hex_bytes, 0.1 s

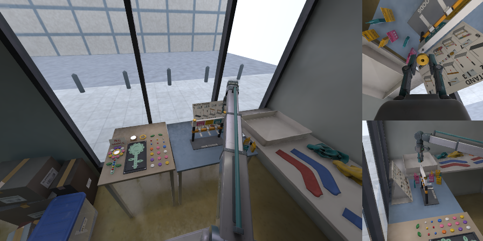R 378 553 874, 0 100 0, -86 0 51, 29. Base. Camera 823, 0 60 80, 100 0 0

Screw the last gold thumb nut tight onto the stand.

802801850800800800FFF800800800
